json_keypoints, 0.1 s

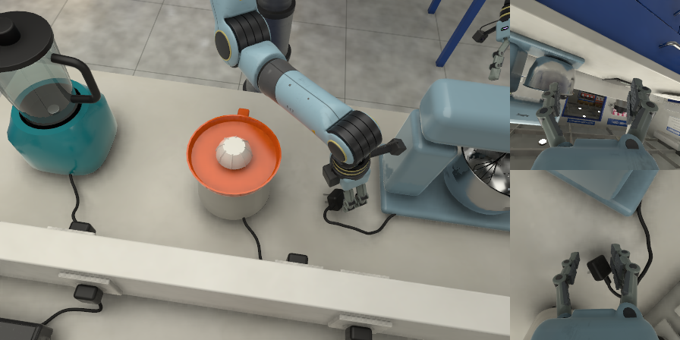R 553 -246 35, 6 22 -97, 96 -28 -1, 54. L 592 257 99, 68 -48 -55, 43 87 -23, 104. Camera 705 -648 739, -38 34 -86, 61 79 5
{"right": {"points": [545.7, -271.8, 151.6, 517.0, -235.6, 34.9, 588.0, -256.2, 34.4]}, "left": {"points": [509.9, 314.3, 164.5, 618.8, 310.8, 84.7, 565.2, 202.5, 112.6]}}

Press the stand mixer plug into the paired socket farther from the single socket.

{"right": {"points": [539.4, -264.9, 155.6, 514.2, -225.4, 39.1, 583.2, -251.9, 38.6]}, "left": {"points": [510.0, 314.3, 164.5, 618.9, 310.8, 84.7, 565.3, 202.5, 112.6]}}
